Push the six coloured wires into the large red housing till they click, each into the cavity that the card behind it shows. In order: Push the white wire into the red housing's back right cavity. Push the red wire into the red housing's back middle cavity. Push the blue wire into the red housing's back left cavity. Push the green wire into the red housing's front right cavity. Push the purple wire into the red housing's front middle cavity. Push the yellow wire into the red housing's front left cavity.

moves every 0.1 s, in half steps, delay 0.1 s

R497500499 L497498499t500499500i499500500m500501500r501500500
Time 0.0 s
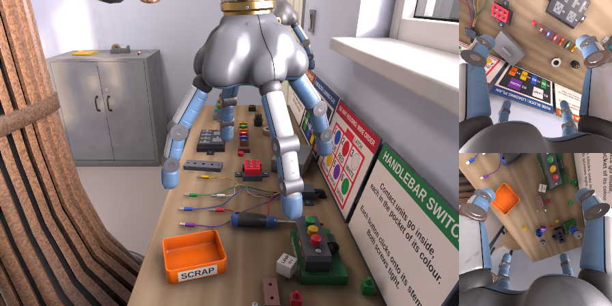C525 R507549346504600500532499405196t500390679i609500679m500609679r391500679e440488428 L533545501501600496406503535195t500610679i610500679m500390679r390500679e450485568

Rt500506500i494500500m500494500r506500500 L496498497t500494500i494500500m500506500r506500500
R496498497t500512500i489500500m500489500r511500500 Lt500488500i488500500m500512500r512500500
Rt500511500i489500500m500489500r511500500 Lt500489500i488500500m500512500r511500500
Rt500508500i489500500m500489500r511500500 Lt500492500i489500500m500511500r511500500
Rt500505500i489500500m500489500r511500500 Lt500495500i489500500m500511500r511500500
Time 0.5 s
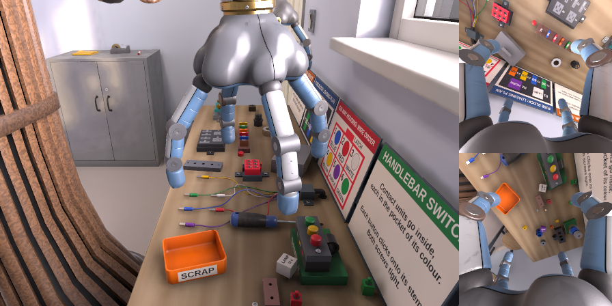C525 R507549346504600500532499405176t500402679i598500679m500598679r402500679e440488428 L533545501501600496406503535174t500597679i597500679m500403679r403500679e450485568

Rt500505500i489500500m500489500r511500500 Lt500495500i489500500m500511500r511500500
Rt500506500i489500500m500489500r511500500 Lt500494500i489500500m500511500r511500500
R497500499t500507500i489500500m500489500r511500500 Lt500493500i489500500m500511500r511500500
Rt500508500i489500500m500489500r511500500 Lt500492500i489500500m500511500r511500500
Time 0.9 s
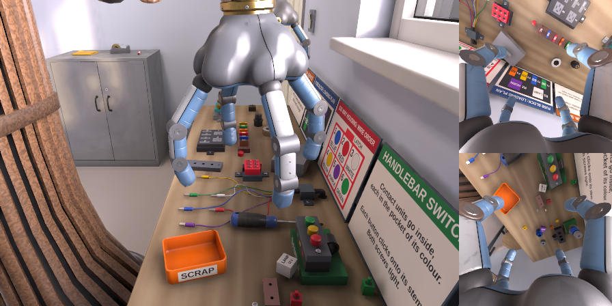C525 R507549346504600500532499405155t500410679i584500679m500584679r416500679e440488428 L533545501501600496406503535153t500590679i583500679m500417679r416500679e450485568

Rt500508500i489500500m500489500r511500500 Lt500491500i489500500m500511500r511500500
Rt500509500i489500500m500489500r511500500 Lt500491500i488500500m500512500r512500500
Rt500509500i489500500m500489500r511500500 Lt500491500i488500500m500512500r512500500
Rt500509500i488500500m500488500r512500500 Lt500491500i488500500m500512500r512500500
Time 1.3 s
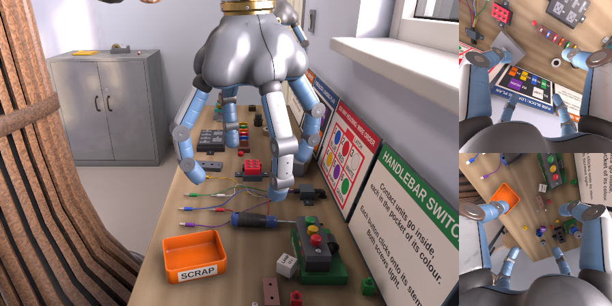C525 R507549346504600500532499405130t500421679i570500679m500570679r430500679e440488428 L533545501501600496406503535128t500579679i569500679m500431679r430500679e450485568

Rt500509500i488500500m500488500r512500500 Lt500491500i488500500m500512500r512500500
Rt500510500i488500500m500488500r512500500 Lt500489500i488500500m500512500r512500500
Rt500511500i487500500m500487500r513500500 Lt500488500i488500500m500512500r512500500
Rt500512500i487500500m500487500r513500500 Lt500488500i487500500m500513500r513500500
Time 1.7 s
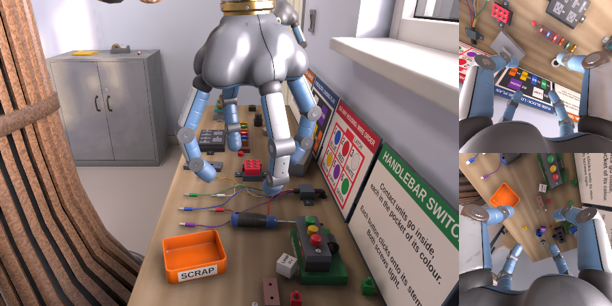C525 R507549346504600500532499405104t500433679i556500679m500556679r444500679e440488428 L533545501501600496406503535101t500566679i555500679m500445679r445500679e450485568

Rt500513500i487500500m500487500r513500500 Lt500487500i487500500m500513500r513500500
Rt500513499i487500499m500487499r513500499 Lt500487500i487500500m500513500r513500500
Rt500513499i487500499m500487499r513500499 Lt500487500i494500500m500506500r506500500
Rt500513500i487500500m500487500r513500500 Lt500487500i494500500m500506500r506500500
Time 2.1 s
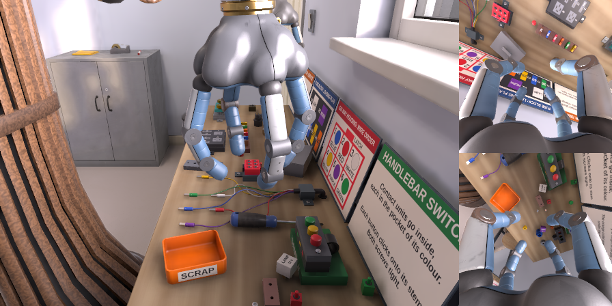C525 R507549346504600500532499405071t500449679i540500679m500540679r460500679e440488428 L533545501501600496406503535069t500549679i540500679m500460679r460500679e450485568

Rt500512500i490500500m500490500r510500500 Lt500497499i497500499m500503499r503500499
Rt500512500i495500500m500495500r505500500 Lt500494497i487500495m500513495r513500495
Rt500512500i497500500m500497500r503500500 Lt500496500i499500500m500501500r501500500
Rt500503499i494500498m500494498r506500498 Lt500497501i502500501
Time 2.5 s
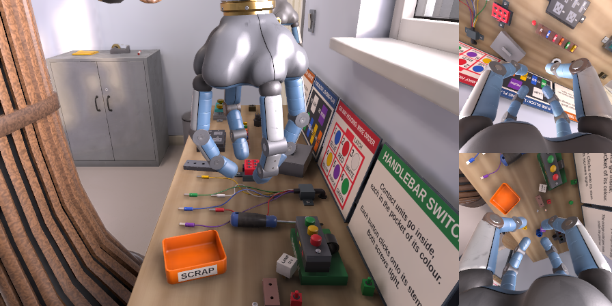C525 R507549346504600500532499405045t500465679i529500679m500529679r471500679e440488428 L533545501501600496406503535051t500540677i531500677m500469677r468500677e450485568

Rt500508495i482500492m500482492r518500492 Lt500498501m500495502
Rt500501500i499500500m500499500r501500500 Lt500496499i495500498m500505498r506500498
Rt500507498i494500497m500494497r506500497 Lt500498500i501500500m500499500r499500500
Rt500512495i488500493m500488493r512500493
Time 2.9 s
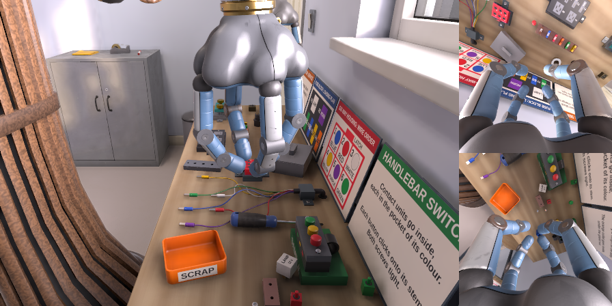C525 R507549346504600500532499405029t500472677i521500676m500521676r479500676e440488428 L533545501501600496406503535048t500536678i533500678m500467678r468500678e450485568

Rt500500502i507500503m500507503r493500503
Rt500498502i503500502m500503502r497500502
Rt500493504i513500506m500513506r487500506
hold
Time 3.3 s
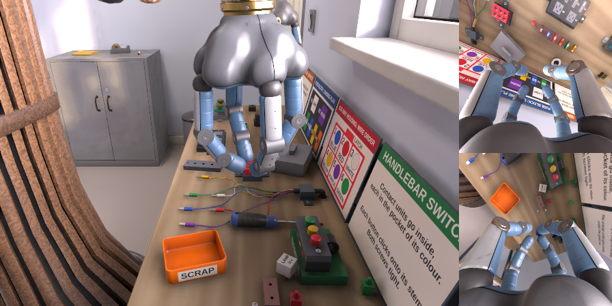C525 R507549346504600500532499405026t500475677i521500676m500521676r479500676e440488428 L533545501501600496406503535051t500536679i535500678m500465679r464500679e450485568

hold
Rt500499501
hold
hold
R495498496 L494496497
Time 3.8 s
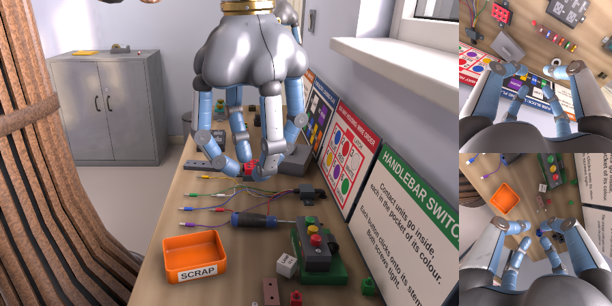C525 R507549346504600500532499405036t500472679i527500678m500527678r473500678e440488428 L533545501501600496406503535051t500536679i536500678m500465679r464500679e450485568

hold
hold
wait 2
R498498496
R498496492499500498500
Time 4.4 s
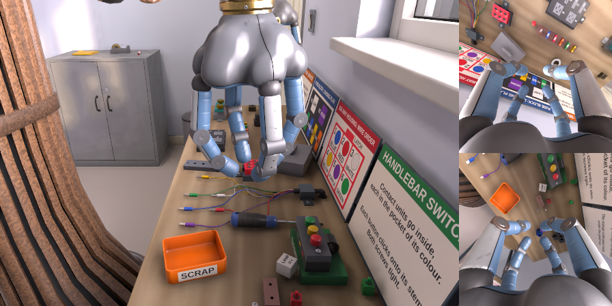C525 R507549345504600500532499405036t500472679i527500678m500527678r473500678e440488427 L533545501501600496406503535051t500536679i536500678m500465679r464500679e450485568

R497494486496498497500e496506488
R499492480495498498500e493512483
R501490477494498497500e494512480
R502488474494498494500e493514479
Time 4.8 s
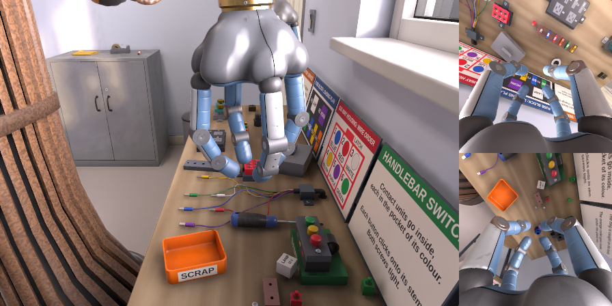C525 R507548342505600497533495406036t500472679i527500678m500527678r473500678e438490425 L533545501501600496406503535051t500536679i536500678m500465679r464500679e450485568

R501486472493498495500e489514476
R500488470491496496500e486518474
R502486470491494496500e484520470
R502486470490494494500e481522469
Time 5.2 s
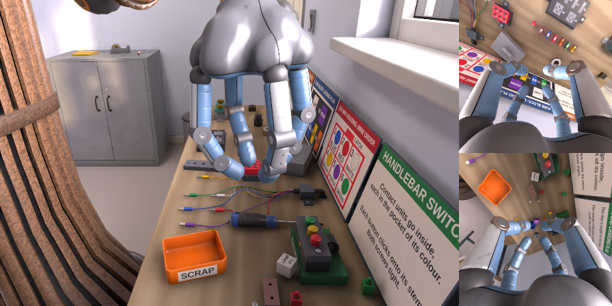C525 R508545336509599491535489407036t500472679i527500678m500527678r473500678e435495419 L533545501501600496406503535051t500536679i536500678m500465679r464500679e450485568

R501486472490494494500e477522469
R500488475490492494500e473524467
R500488479490490494500e469526464
R498492483490490494500e467526463
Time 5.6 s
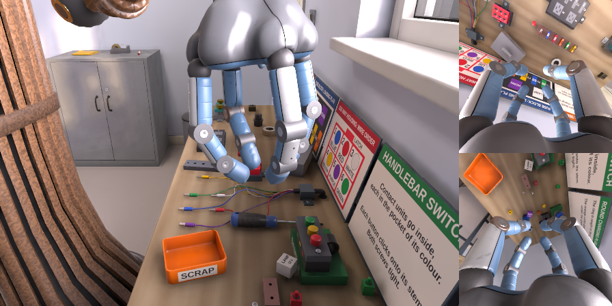C525 R509542330513598484540480410036t500472679i527500678m500527678r473500678e428500412 L533545501501600496406503535051t500536679i536500678m500465679r464500679e450485568

R496496488491488496500e462526464
R496500493493488495500e458524464
R496506500493488492500e454524466
R495510507497490490500e449526468
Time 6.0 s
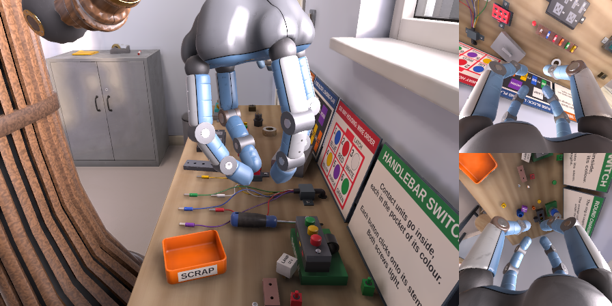C525 R509541328518596478546473416036t500472679i527500678m500527679r473500678e417507404 L533545501501600496406503535051t500536679i536500678m500465679r464500679e450485568

R496516514501492488500e447524469
R495520521502494487500e444522471
R494522526505496484500e438520474
R492526532509496484500e435518476
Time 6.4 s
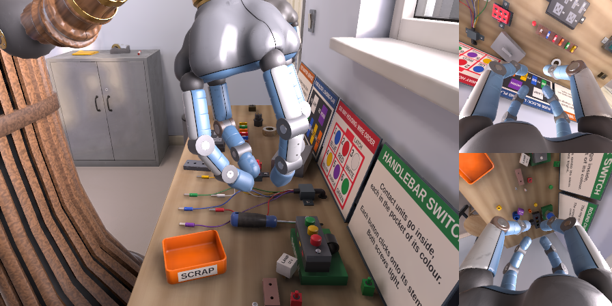C525 R509545332527594479548468418036t500472679i527500679m500527679r473500679e403512398 L533545501501600496406503535051t500536679i536500678m500465679r464500679e450485568

R487528539512496484500e435516476
R484528547514496483500e432514480
R479528554517498486500e431512481
R473530560518498488500
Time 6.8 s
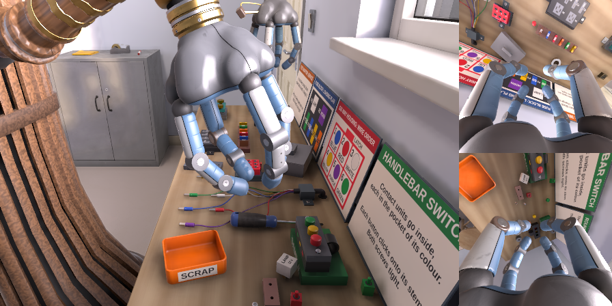C525 R507552342538592488547470417036t500472679i527500679m500527679r473500679e387515393 L533545501501600496406503535051t500536679i536500678m500465679r464500679e450485568

R467532565521498489500
R465528571524498489500
R460528574526500493500
R456526578528500494500e435498494
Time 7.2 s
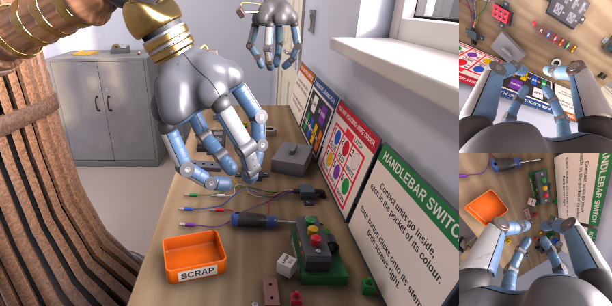C525 R500558358545589503545480413036t500472679i527500679m500527679r473500679e370516389 L533545501501600496406503535051t500536679i536500678m500465679r464500679e450485568

R452522580529500496500e436496498
R448520580530502497500e436494498
R446516581530502497500e437492497
R445514580530502500500e441490500
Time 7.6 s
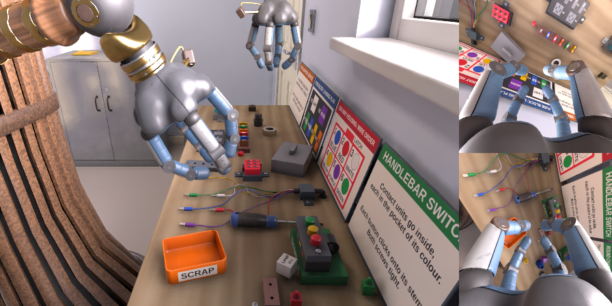C525 R490564378547585521543498410036t500472679i527500679m500527679r473500679e354515389 L533545501501600496406503535051t500536679i536500678m500465679r464500679e450485568

R446510577530504502500
R447506574530504502500
R445502571529504503500
R447498567527504504500
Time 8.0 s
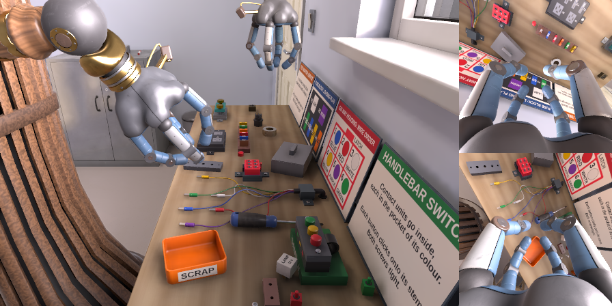C525 R478565396548579538540519410036t500472679i527500679m500527679r473500679e340511389 L533545501501600496406503535051t500536679i536500678m500465679r464500679e450485567

R452496562527504504500
R453494557525506505500
R459492551523506506500
R461492546521504505500
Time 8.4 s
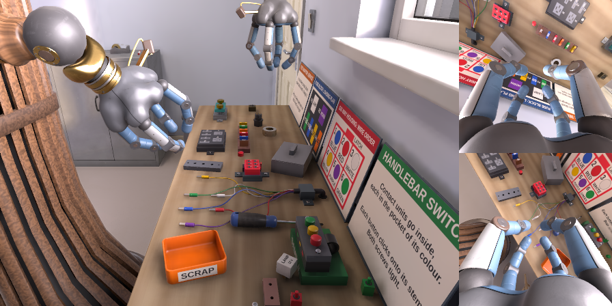C525 R467564410547573550535537414036t500472679i527500679m500527679r473500679e330508390 L533545501501600496406503535051t500536679i536500678m500465679r464500679e450485567

R465492541518504504500
R471492534516504505500
R474492528514502504500
R479494520511502503500
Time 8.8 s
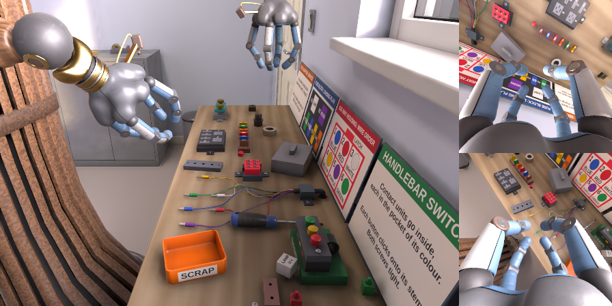C525 R461562420546567558530549418036t500472679i527500679m500527679r473500679e324505392 L533545501501600496406503535051t500536679i536500678m500465679r464500679e450485567

R483496516510502501500
R490496510
R496496505
hold
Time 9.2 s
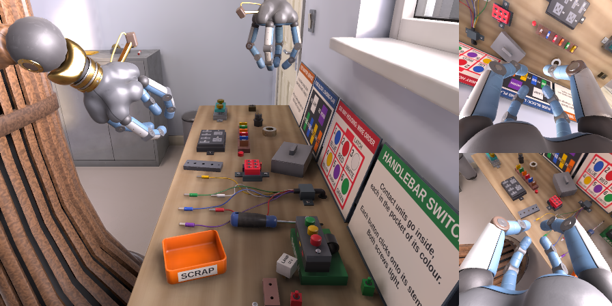C525 R458561423546564561529554421036t500472679i527500679m500527679r473500679e322504392 L533545501501600496406503535051t500536679i536500678m500465679r464500679e450485567

hold
B500500499
B501505490
B502514474
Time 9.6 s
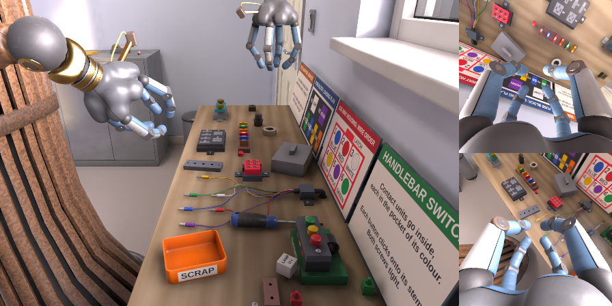C525 R458561422547564560528554421036t500472679i527500679m500527679r473500679e322504393 L533545499501600496407503536051t500536679i536500678m500465679r464500679e451485567

B503522460
B504524457
R499498507500500500500 B503520465
B501510482
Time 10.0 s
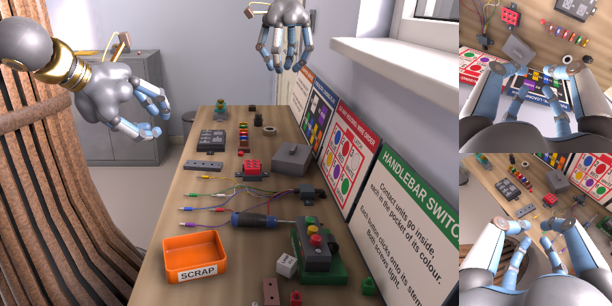C525 R456561421554564554518554418036t500472679i527500679m500527679r473500679e318504408 L541545488501600496412503547051t500536679i536500678m500464679r464500679e467485565

R495500496 B500502495
B500500499
B500501496
B501502494
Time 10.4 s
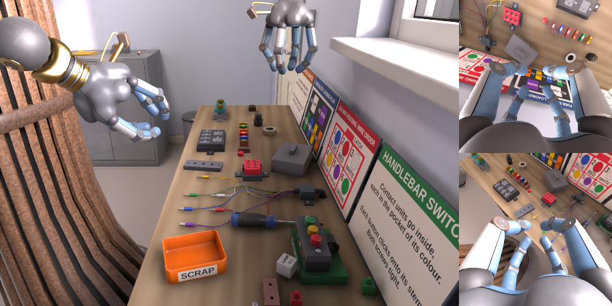C525 R455561420555564554517554418036t500472679i527500679m500527679r473500679e317504409 L540544485501600496413503548051t500536679i536500678m500464679r464500679e469485564

B501504493
B501505492
B501506491
B501507489
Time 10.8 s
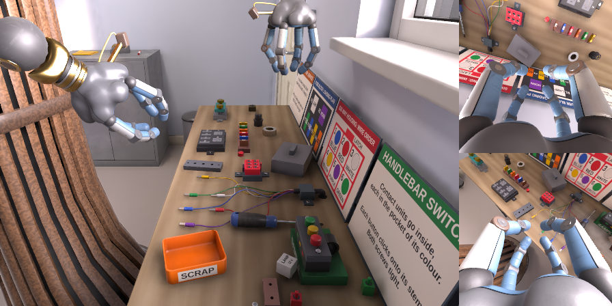C525 R456561420556564552515554417036t500472679i527500679m500527679r473500679e317504412 L542545484501600496414503550051t500536679i536500678m500464679r464500679e472485563

B500507487
B500507486
B501507486
B502508485
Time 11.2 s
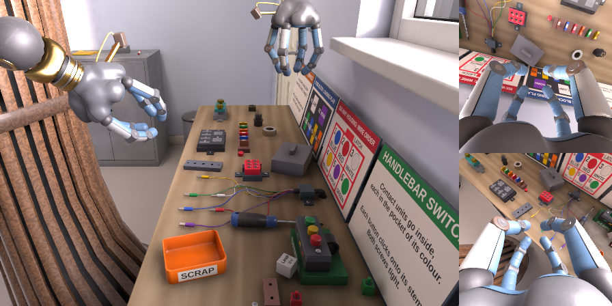C525 R455561419558564550512554417036t500472679i527500679m500527679r473500679e315504417 L544545479500600496416503554051t500536679i536500678m500464679r464500679e477485562

B501509484
B501509484
B501509484
B502509483
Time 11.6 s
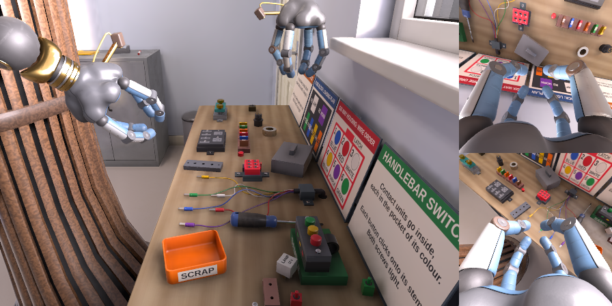C525 R454561418561564547508554416036t500472679i527500679m500527679r473500679e315504424 L546545474500600496419503558051t500536679i536500678m500464679r464500679e484485560

B501509483
B501509483
B501509483
B502509484
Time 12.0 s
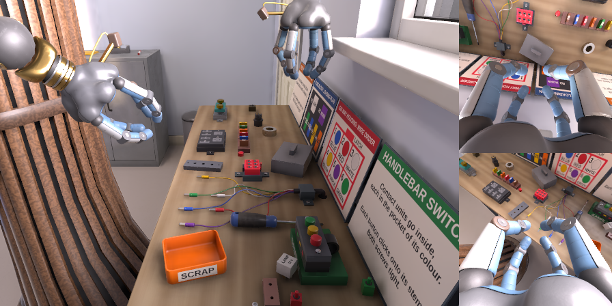C525 R453561417563564544503554416036t500472679i527500679m500527679r473500679e314504430 L548545468500600496422503563051t500536679i536500678m500464679r464500679e490485557

B501508485
B501508485
B501508486
B501507487
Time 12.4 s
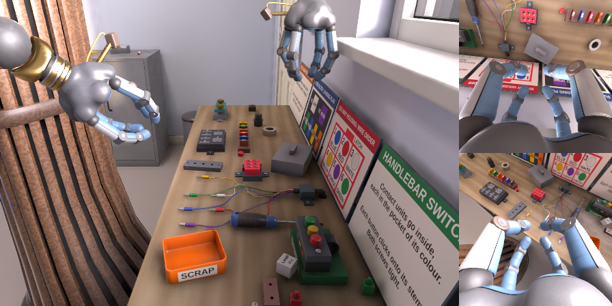C525 R452561417565564541499554416036t500472679i527500679m500527679r473500679e314504436 L549545463500600496425503566051t500536679i536500678m500464679r464500679e496485555

B501506488
L497498499 B501505490
B500505492
B500504493
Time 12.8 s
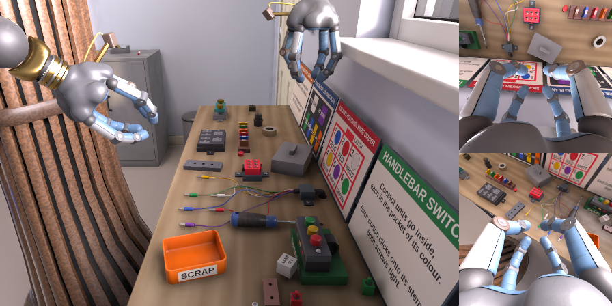C525 R452561416566564539496554416036t500472679i527500679m500527679r473500679e314504440 L550545459500600496427503568051t500536679i536500678m500464679r464500679e499485553

B501503494
B501502495
hold
B500501499
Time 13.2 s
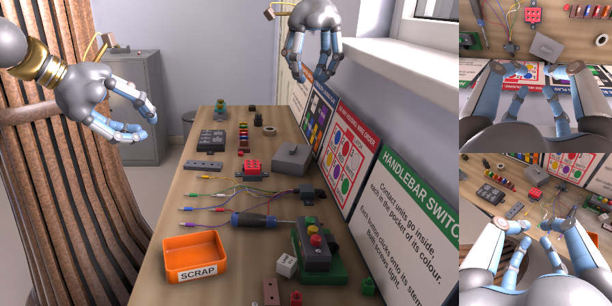C525 R451561416567564537495554416036t500472679i527500679m500527679r473500679e314504442 L551545457500600496428503570051t500536679i536500678m500464679r464500679e501485551

B500501499
B500501498
B500502496
B500503495
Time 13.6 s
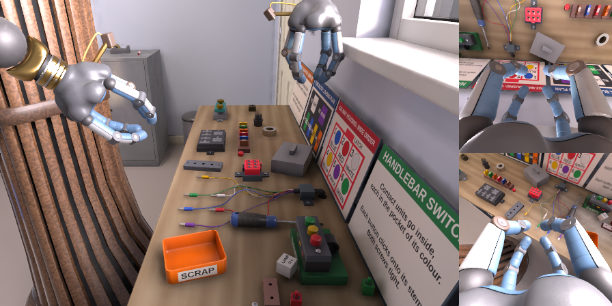C525 R451561416567564537495554416036t500472679i527500679m500527679r473500679e314504442 L550545457500600496429503570051t500536679i536500678m500464679r464500679e502485551

B500504494
B501504493
B501504492
B500504492
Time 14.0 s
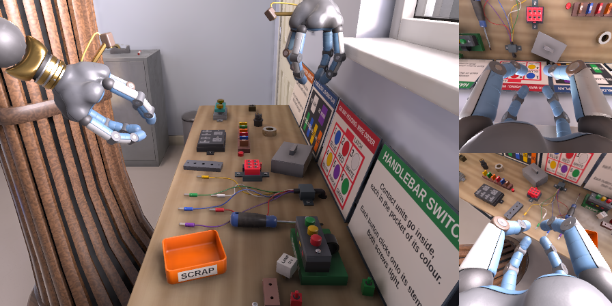C525 R451561416568564536493554416036t500472679i527500679m500527679r473500679e314504445 L551545454499600496430503572051t500536679i536500678m500464679r464500679e505485550

B500504492
B501504493
B501503494
B500503495
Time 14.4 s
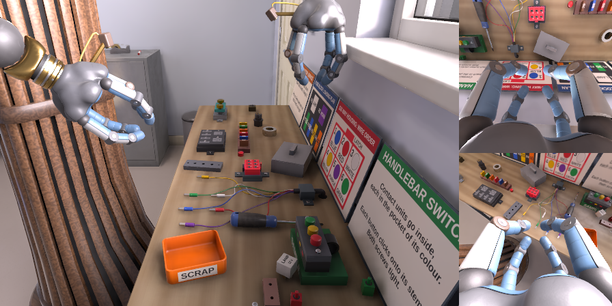C525 R450561416569564534491554416036t500472679i527500679m500527679r473500679e315504448 L551545452499600496432503573051t500536679i536500678m500464679r464501679e507485548

B500502496
Lr500499500
hold
hold
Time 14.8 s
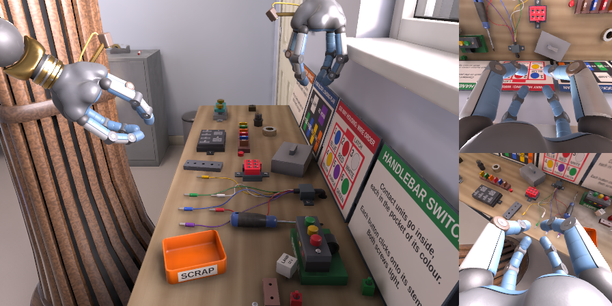C525 R450561415569564534490554416036t500472679i527500679m500527679r473500679e315504449 L551545451500600496432503573051t500536679i536500678m500464679r465501679e508485548

L497498499500500500500r499498500
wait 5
Lr499499501
hold
hold
hold
L497498499500500500500
hold
hold
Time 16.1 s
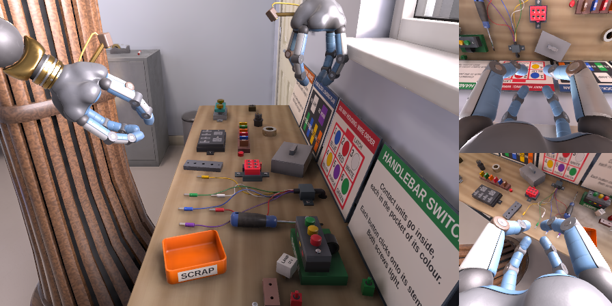C525 R450561415569564534490554416036t500472679i527500679m500527679r473500679e315504449 L551545451500600495432503573051t500536679i536500678m500464679r464500679e507485548

Lr500499499
hold
Lr500500499e493508492
Le476526481
Le464538472
Lr499500501e461538469
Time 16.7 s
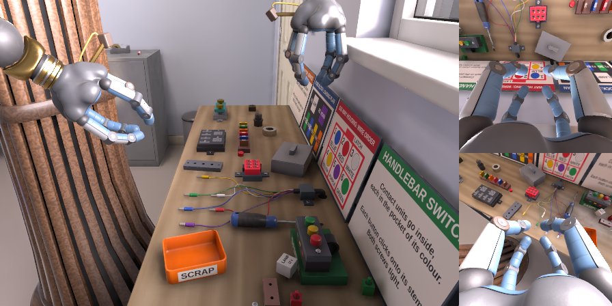C525 R450561415569564534490554416036t500472679i527500679m500527679r473500679e315504449 L551545451499600495432503573051t500536679i536500678m500464679r465500678e502490544

Le461534466
Le463532465
Lr499499500e465530464
Lr500499500e465526464
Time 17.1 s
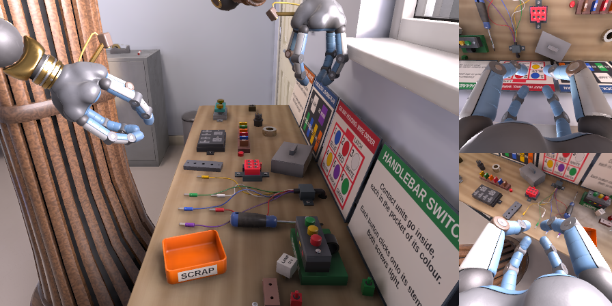C525 R450561415569564534490554416036t500472679i527500679m500527679r473500679e315504449 L551545451499600495432503573051t500536679i536500678m500464679r464500679e493498537

Le468524465
Le470520466
Le472518465
Le473516467
